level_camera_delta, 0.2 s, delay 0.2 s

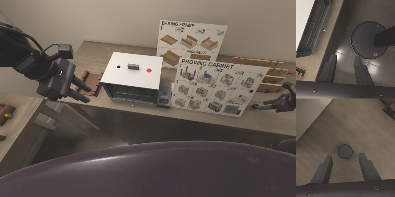R 673 632 313, -21 93 29, 81 0 59, 48. L -208 344 212, 36 93 3, 10 0 -100, 32. Base. Head -6 60. Camera 687, 0 87 50, 100 0 0

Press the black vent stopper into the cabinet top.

R493526509 L500500500500500500500 B500500500
